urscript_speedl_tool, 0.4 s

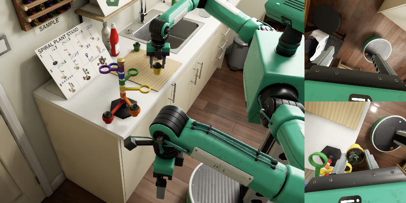R 45 770 1077, 0 100 0, 100 0 1, 49. L 49 644 383, 0 100 0, 18 0 98, 110. Base. Camera 979, 2 69 73, 100 -3 0

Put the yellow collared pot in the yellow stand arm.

speedl(in_tool([-0.205, -0.093, 0.011, 0.01, 0.02, -0.02]), a=5) # right
rq_move(149) # right
speedl(in_tool([0.000, 0.000, 0.000, 0.00, 0.00, 0.00]), a=5) # left
rq_move(0) # left
set_base([0.000, 0.000, 0.000])
